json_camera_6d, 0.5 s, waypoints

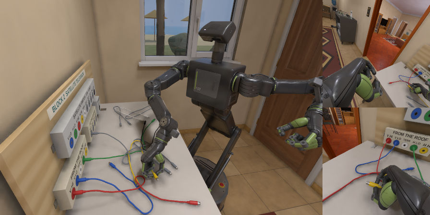R -28 283 658, 17 99 -1, -93 16 -33, 0, tips 17 35 106, 20 56 108, 7 43 64, -10 41 58, -21 40 53. L 381 101 516, -83 45 33, 12 -44 89, 10, tips 17 -29 106, 17 -65 107, 6 -43 74, -10 -40 66, -21 -39 60. Base. Camera 574, 3 -89 -45
{"right": {"position": [-0.028, 0.283, 0.658], "rotation": [0.324, -0.063, -0.944, -0.931, 0.157, -0.330], "gripper": 0.000, "thumb": [0.017, 0.035, 0.106], "index": [0.020, 0.056, 0.108], "middle": [0.007, 0.043, 0.064], "ring": [-0.010, 0.041, 0.058], "little": [-0.021, 0.040, 0.053]}, "left": {"position": [0.381, 0.101, 0.516], "rotation": [-0.543, -0.778, -0.315, 0.116, -0.441, 0.890], "gripper": 0.010, "thumb": [0.017, -0.029, 0.106], "index": [0.017, -0.065, 0.107], "middle": [0.006, -0.043, 0.074], "ring": [-0.010, -0.040, 0.066], "little": [-0.021, -0.039, 0.060]}, "base": [0.000, 0.000, 0.000]}

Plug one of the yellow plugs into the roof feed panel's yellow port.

{"right": {"position": [-0.050, 0.196, 0.673], "rotation": [-0.148, -0.048, -0.988, -0.983, 0.119, 0.141], "gripper": 0.000, "thumb": [0.019, 0.049, 0.098], "index": [0.021, 0.043, 0.099], "middle": [0.007, 0.046, 0.062], "ring": [-0.011, 0.043, 0.055], "little": [-0.022, 0.042, 0.051]}, "left": {"position": [0.382, 0.101, 0.517], "rotation": [-0.544, -0.779, -0.313, 0.123, -0.442, 0.888], "gripper": 0.010, "thumb": [0.017, -0.030, 0.106], "index": [0.017, -0.065, 0.107], "middle": [0.006, -0.043, 0.075], "ring": [-0.010, -0.040, 0.066], "little": [-0.021, -0.039, 0.059]}, "base": [0.000, 0.000, 0.000]}
